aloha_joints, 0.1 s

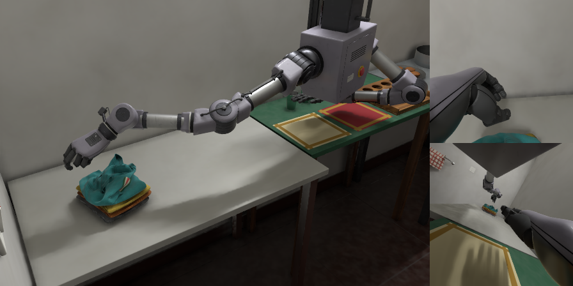R joints -61 14 141 -96 60 96, 108 -39 862, 9 60 -80, 36 72 59, 29, tips 55 104 74, 30 143 97, 5 154 102, -20 144 98, -44 122 85. L joints 22 71 46 25 -46 74, 374 964 992, 41 29 -87, 10 -96 -27, 26, tips 15 -26 124, 22 -67 126, 5 -67 125, -11 -40 66, -27 -38 60. Torso joints 349. Base. Camera -676 1438 1703, 58 -63 -52, -74 -67 -2
[0.391, 1.246, 0.807, 0.431, -0.807, 1.298, 0.27, 0.015, -0.026, 0.124, 0.022, -0.067, 0.126, 0.005, -0.067, 0.125, -0.011, -0.040, 0.066, -0.027, -0.038, 0.060, -1.056, 0.237, 2.456, -1.682, 1.046, 1.682, 0.31, 0.055, 0.104, 0.074, 0.030, 0.143, 0.097, 0.005, 0.154, 0.102, -0.020, 0.144, 0.098, -0.044, 0.122, 0.085, 0.349, 0.000, 0.000, 0.000]

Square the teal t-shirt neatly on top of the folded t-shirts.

[0.391, 1.246, 0.807, 0.428, -0.810, 1.294, 0.30, 0.015, -0.024, 0.124, 0.022, -0.069, 0.126, 0.005, -0.069, 0.125, -0.011, -0.040, 0.066, -0.027, -0.038, 0.060, -1.056, 0.237, 2.456, -1.683, 1.046, 1.683, 0.30, 0.055, 0.104, 0.074, 0.030, 0.143, 0.098, 0.005, 0.153, 0.102, -0.020, 0.144, 0.098, -0.044, 0.122, 0.085, 0.349, 0.000, 0.000, 0.000]
